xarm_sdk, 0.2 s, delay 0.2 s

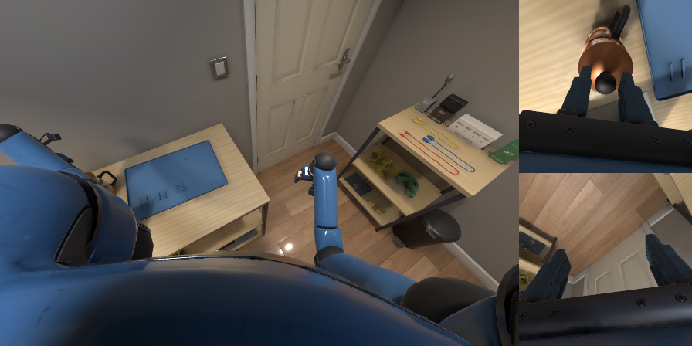R 517 -139 945, 20 4 -98, -9 100 2, 94. L 308 800 1055, 0 -1 -100, 10 -100 1, 35. Base. Camera 97 12 1659, 51 9 -86, 18 -98 0
right.set_servo_cartesian([516.7, -139.0, 944.7, 178.8, 11.7, -175.2])
right.set_gripper_position(850)
left.set_servo_cartesian([308.2, 800.1, 1055.5, 179.4, 0.1, 5.7])
left.set_gripper_position(319)
base.move(0.0, 0.0, 0.0)

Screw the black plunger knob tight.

right.set_servo_cartesian([516.7, -139.0, 944.6, 178.8, 11.7, -175.2])
left.set_servo_cartesian([307.9, 800.1, 1054.9, 179.9, 0.1, 33.5])
left.set_gripper_position(2)
base.move(-0.1, 0.1, 0.0)
